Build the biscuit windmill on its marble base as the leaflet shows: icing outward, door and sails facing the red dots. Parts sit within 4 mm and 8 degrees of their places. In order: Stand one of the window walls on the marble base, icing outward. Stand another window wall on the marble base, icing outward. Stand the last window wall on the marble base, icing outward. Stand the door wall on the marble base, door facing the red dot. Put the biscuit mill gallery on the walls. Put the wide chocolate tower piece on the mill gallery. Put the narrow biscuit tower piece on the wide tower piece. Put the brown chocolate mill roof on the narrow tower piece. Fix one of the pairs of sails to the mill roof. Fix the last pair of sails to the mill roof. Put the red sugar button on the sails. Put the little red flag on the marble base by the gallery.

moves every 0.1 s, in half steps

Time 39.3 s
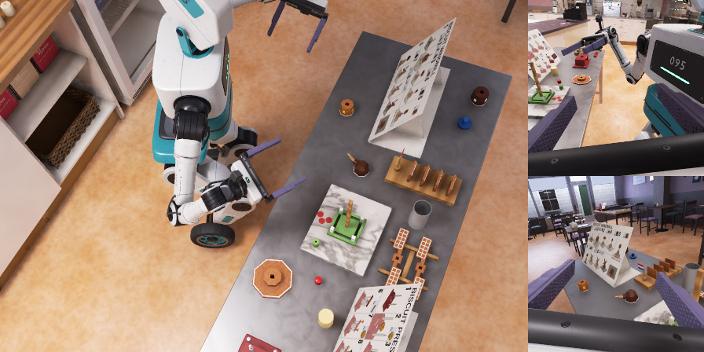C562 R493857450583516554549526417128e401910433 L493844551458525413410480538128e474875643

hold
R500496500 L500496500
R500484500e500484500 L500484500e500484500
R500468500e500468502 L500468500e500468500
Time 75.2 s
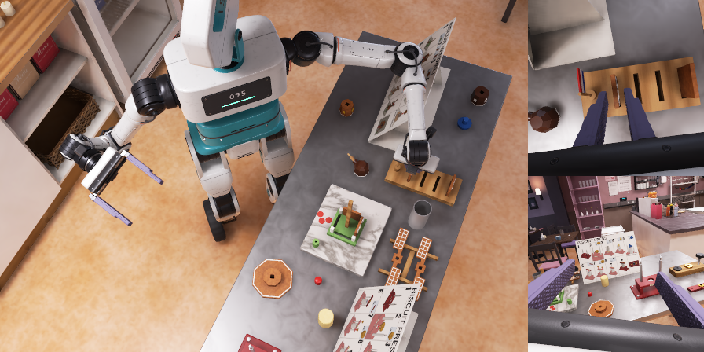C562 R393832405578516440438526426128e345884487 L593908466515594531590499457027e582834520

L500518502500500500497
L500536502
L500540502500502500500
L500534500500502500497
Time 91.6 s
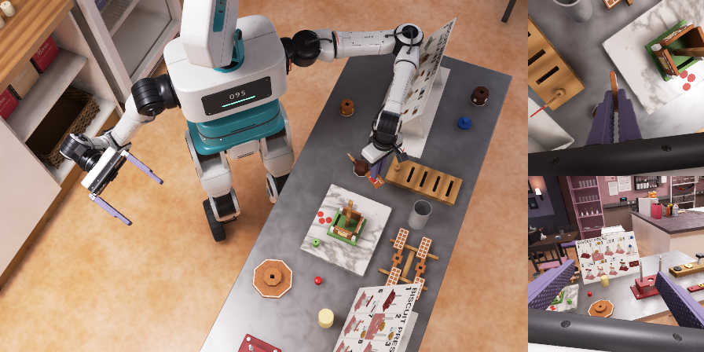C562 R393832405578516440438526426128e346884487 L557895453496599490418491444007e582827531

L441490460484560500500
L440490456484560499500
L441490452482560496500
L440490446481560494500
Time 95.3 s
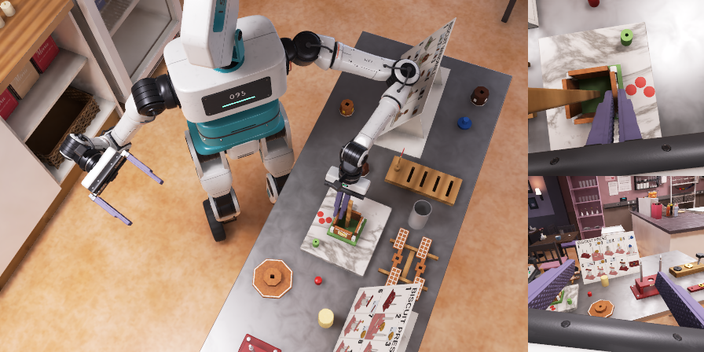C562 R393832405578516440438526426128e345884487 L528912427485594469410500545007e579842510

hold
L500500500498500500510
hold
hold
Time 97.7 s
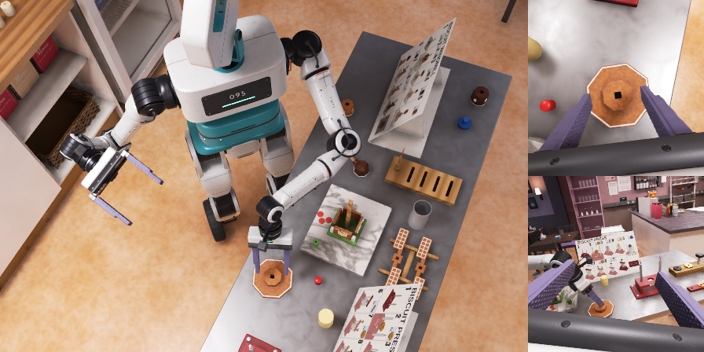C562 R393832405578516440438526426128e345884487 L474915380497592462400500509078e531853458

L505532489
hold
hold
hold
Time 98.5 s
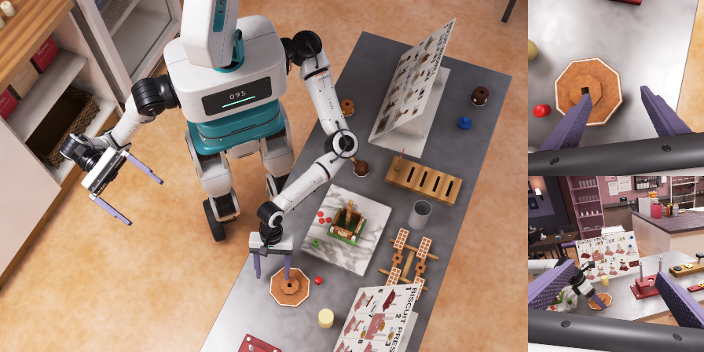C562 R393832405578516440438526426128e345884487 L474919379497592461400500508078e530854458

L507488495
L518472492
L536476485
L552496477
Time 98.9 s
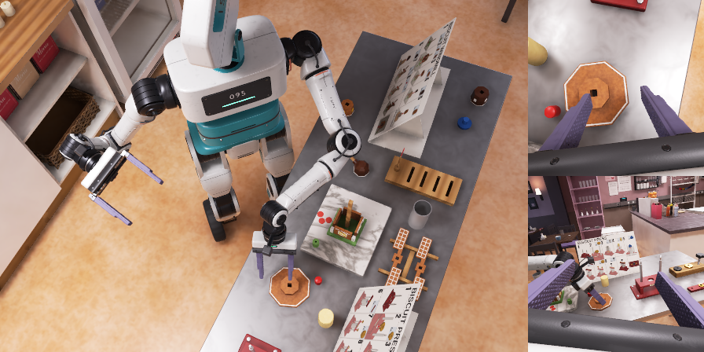C562 R393832405578516440438526426128e345884487 L478915377497592461400500508078e532852458

L545514479
L521526488500502500500
L505524497
hold
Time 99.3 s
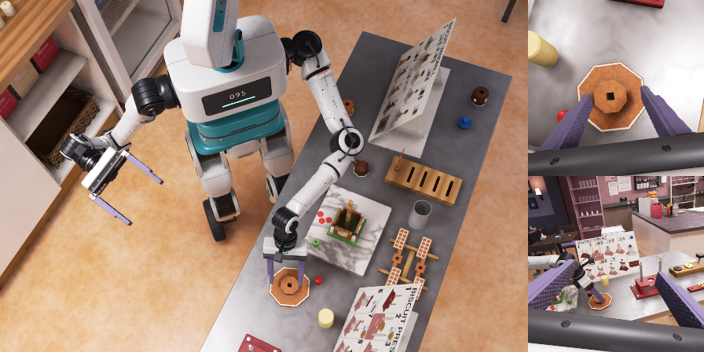C562 R393832405578516440438526426128e345884487 L484919374496592461400500509078e534853459

hold
L502502498500500500497
L511516494
L516528491500502500500
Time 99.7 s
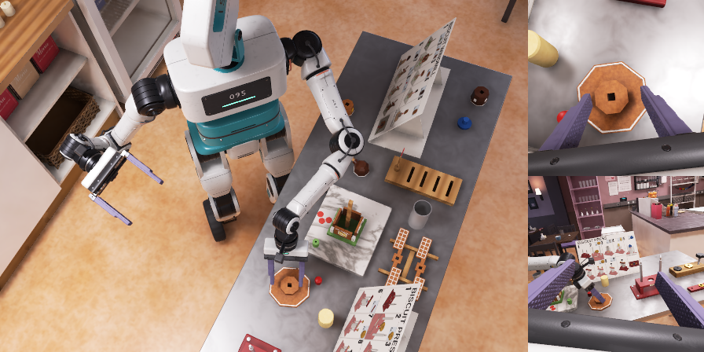C562 R393832405578516440438526426128e345884487 L485920374496592461400500509078e534854459

L511532494
L505528497
L502518498500500500497
hold
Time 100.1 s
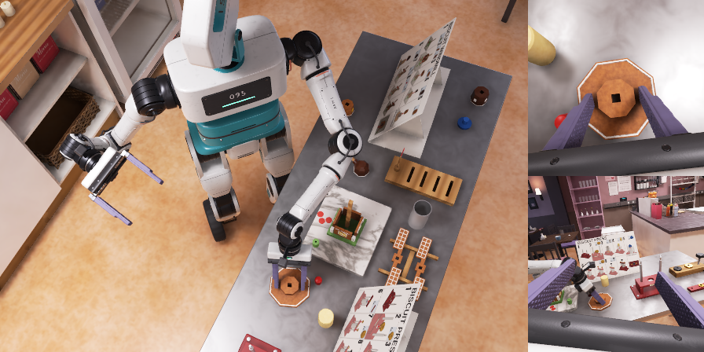C562 R393832405578516440438526426128e345884487 L487926373496592461400500510072e533856460

L500500500500500500497
hold
L500500500500500498497
hold
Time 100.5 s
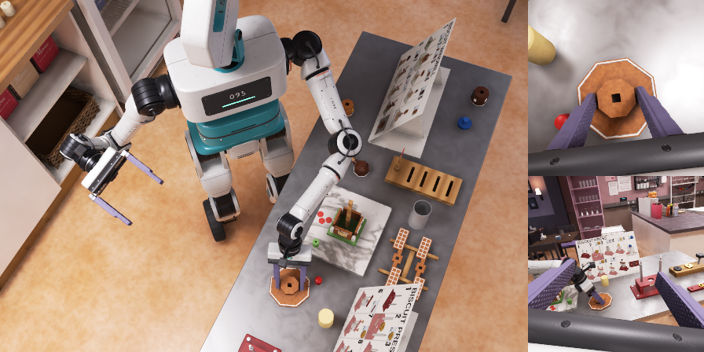C562 R393832405578516440438526426128e345884487 L487927373496592461401500510066e533856460

L500500500500500500497
hold
L500500500500500500497
hold
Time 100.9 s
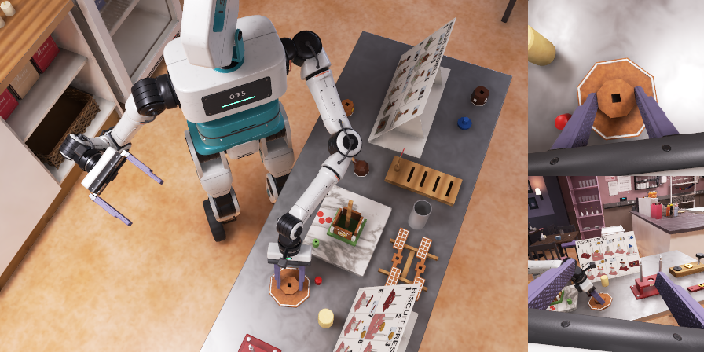C562 R393832405578516440438526426128e345884487 L487927373496592461401500510060e533856460

L500500500500500500497
hold
L500500500500500500497
hold
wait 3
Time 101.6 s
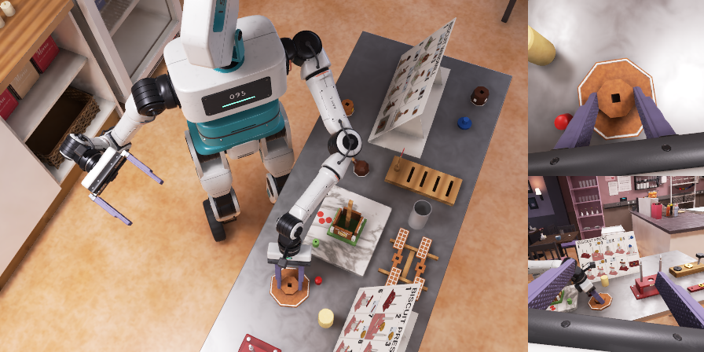C562 R393832405578516440438526426128e345884487 L487927373496592461401500510055e533856460

L498472502
L489444506
L459432518
L433436533
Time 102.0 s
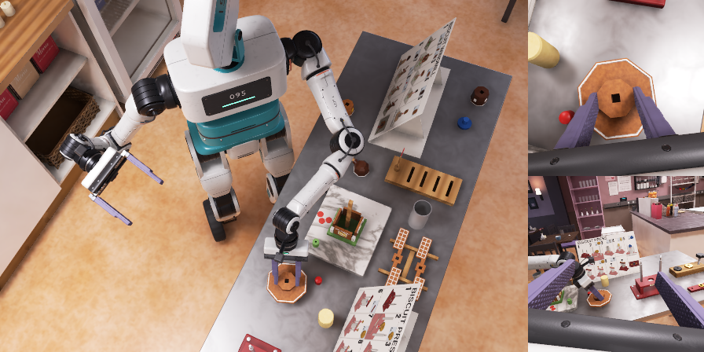C562 R394832405578516440438526426128e345884486 L483917375496592461401500510055e534852459

L424438547
L435440555
L486440556
L540438550
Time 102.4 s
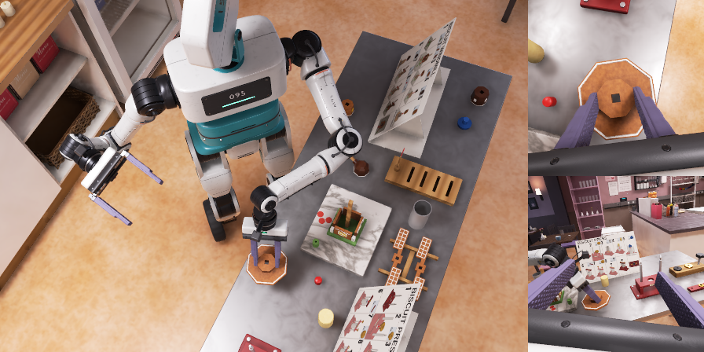C562 R393832405578516440438526426128e345884487 L471903386497592461401501510055e534849457

L578440538
L589446526
L567442513
L536438506
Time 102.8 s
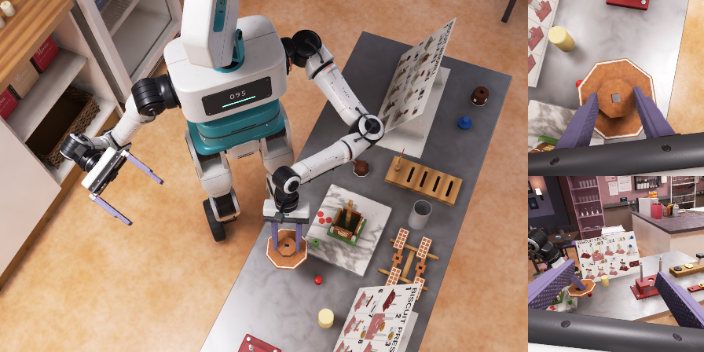C562 R394832405579516440438526426128e345884487 L486892392496592461400500510055e548843463

L516460503
hold
L502500498
hold
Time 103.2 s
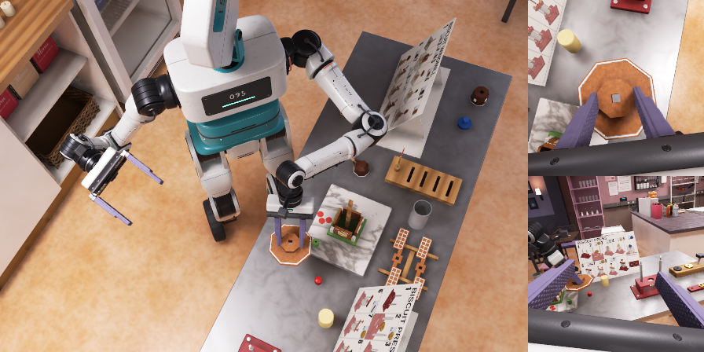C562 R393832405578516440438526426128e345884487 L489885393496592461401500510055e550841463

hold
B500500494
B501500484
B501500473
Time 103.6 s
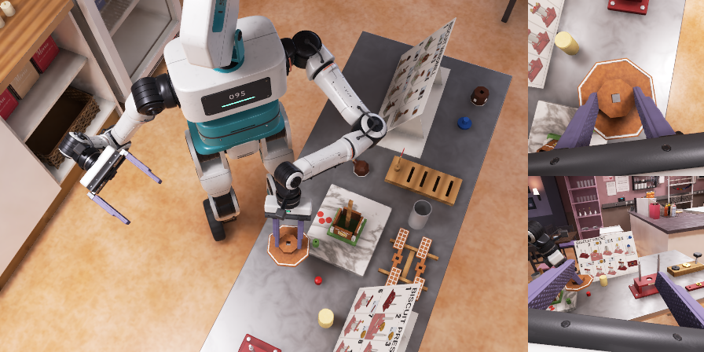C562 R392832406578516439437526427128e345884489 L488885392496592461401500511055e548841461

R498500500 B502500463
R498500502 L498498500 B502500454
B503500446
B503500438
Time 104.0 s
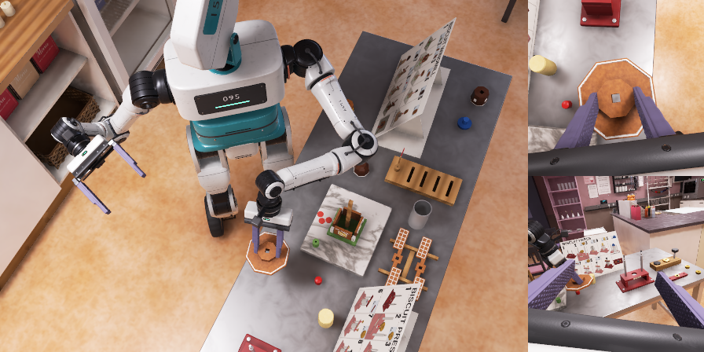C562 R376832414568516428427526437128e342884502 L469885386490592462403500526055e540841446

L498500500 B503500432
B503500427
R498500502 B504499425
B504499424
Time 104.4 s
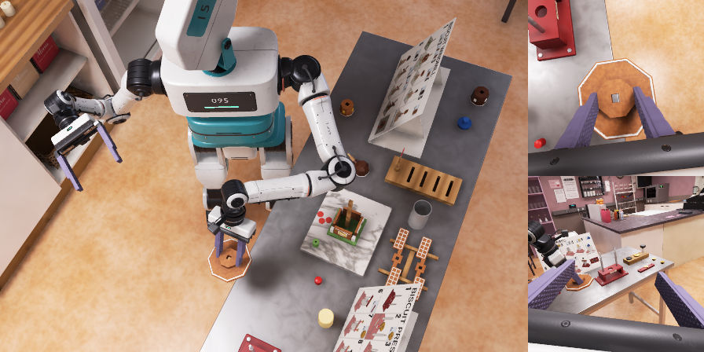C562 R355832430550516415415526455128e342884523 L439885382482592465411500547055e522841425

B504500424
B503500425
B503500429
B503500434
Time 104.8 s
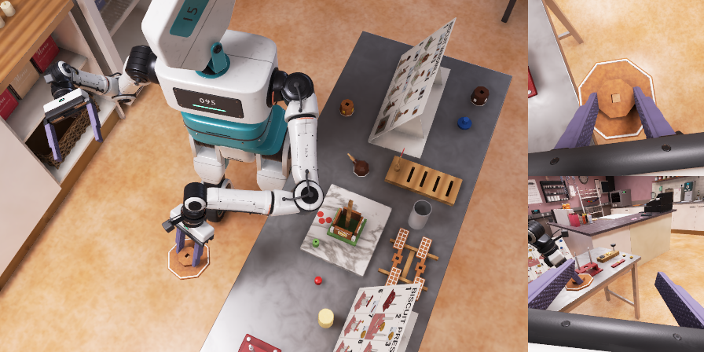C562 R338832452529516406407526475128e346884545 L409885385475592471425500566055e499841408

B503500441
R502500498 B503500448
B502500457
R500500498 B501500467
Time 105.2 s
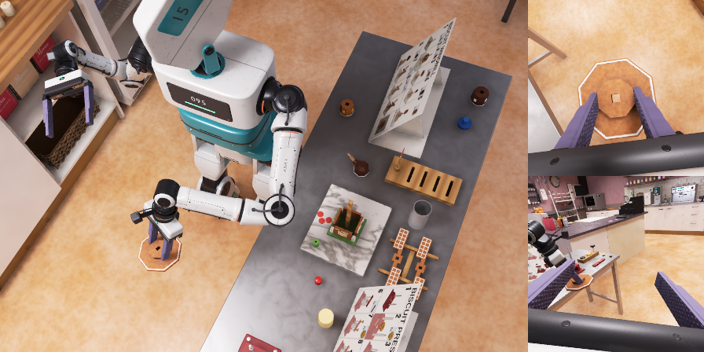C562 R329832469513516402404526491128e353884560 L388885392470592475436500577055e480841399

L502498500 B501500477
B501500488
R501500496 L502500498 B498500500
L502500498 B490500511
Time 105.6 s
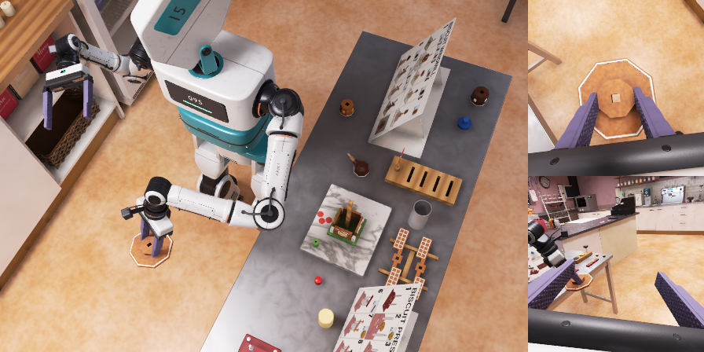C562 R327832473509516402404527495128e355884563 L383885394469592476440500580055e476841398

B479499522
L503496503 B468499534
R503498503 B458498544
L504498501 B450498552
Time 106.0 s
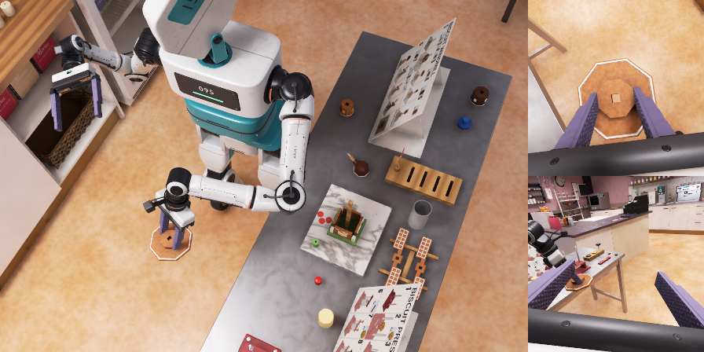C562 R338832473519516403405527486128e355884566 L401885400472592474432500573055e493841414

L502498500 B444497558
B439497564
B436496567
B436496568
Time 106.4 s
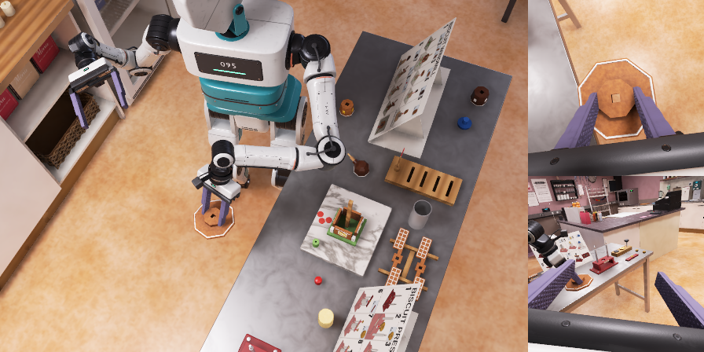C562 R358832478538516409409526467128e357884573 L435885419477592468419500559055e522841450

L500500500 B437496567
B440496564
L500500500 B444496559
B451497552
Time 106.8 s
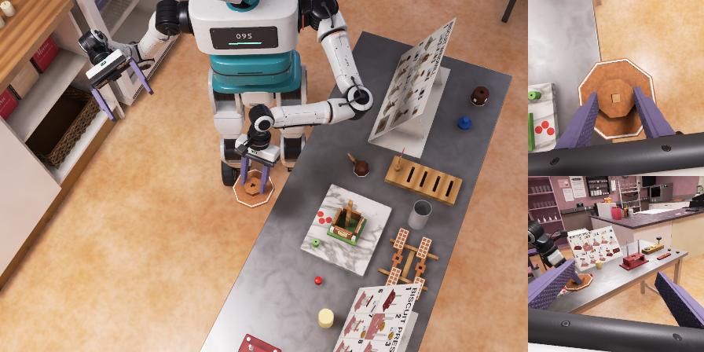C562 R377832487555516418418526450128e357884579 L464885444484592464409500542055e544841491

B459498544
B469499534
L498502498 B479500523
B489500511
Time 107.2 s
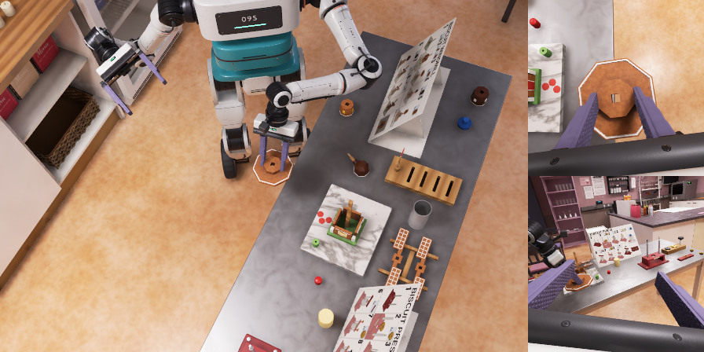C562 R386832493564516424423526441128e357884583 L477885460488592463405500531055e552841516

R498502500 L497500497
hold
R498500498
hold
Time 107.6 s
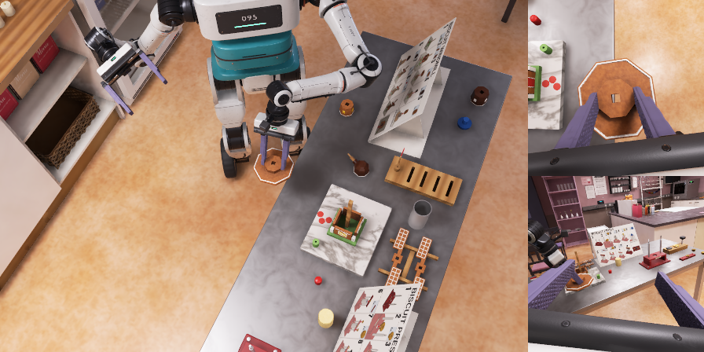C562 R386832493564516425424526441128e357884583 L477885460488592463405500531055e551841517

hold
L500500500
hold
hold
L506498499
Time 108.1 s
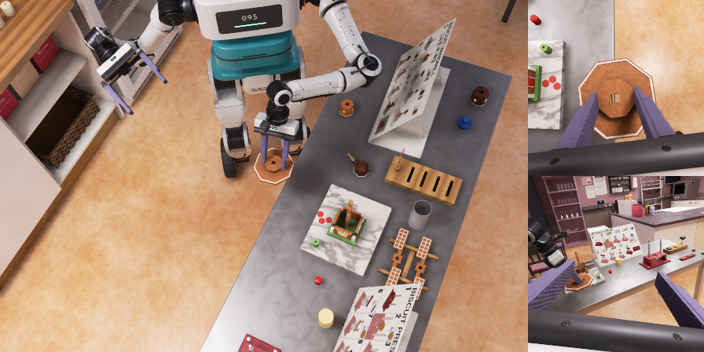C562 R386832493564516425424526441128e357884583 L478885461488592463405500531055e551841517

L534488495500502500500
L566478490
L589472487500504500500
L601468485500506500500
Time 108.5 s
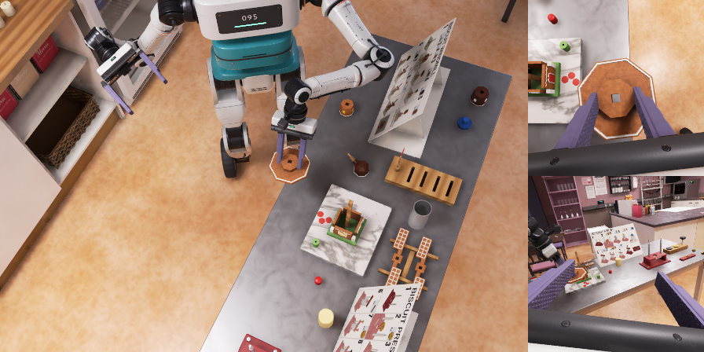C562 R386832493564516425424526441128e357884583 L493880458487592463406501533055e561839521

L606466484502508500500
L606466482502508500500
L606466482500508500500
L608466485500506500500
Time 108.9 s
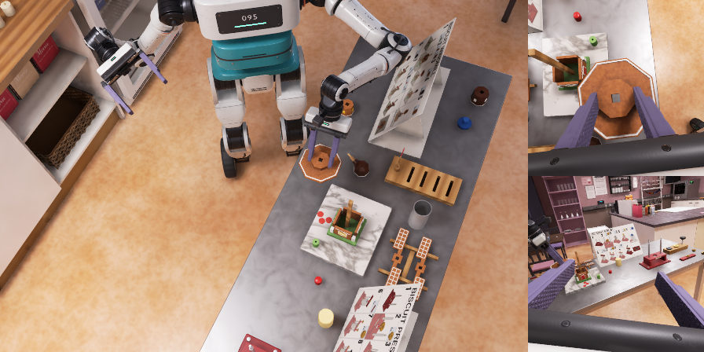C562 R386832493564516425424526441128e357884583 L517872455485592464408500539055e574835531

L608466485500506500500
L607468480500506500500
L599472470500506500500
L584480461500506500500
